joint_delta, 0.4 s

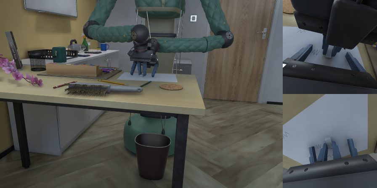R joints 32 19 -57 89 49 -98 64, 641 -1 759, -24 4 -97, -18 -98 0, 16. L joints 18 27 -64 105 -15 -62 64, 637 -2 756, 74 -13 -66, -18 -98 0, 109. Torso joints 858. Base. Camera 1739 190 958, -95 -17 -27, -18 98 2

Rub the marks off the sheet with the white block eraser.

R506497493495503503504484 L502498498488512503497501 T499 B500500500
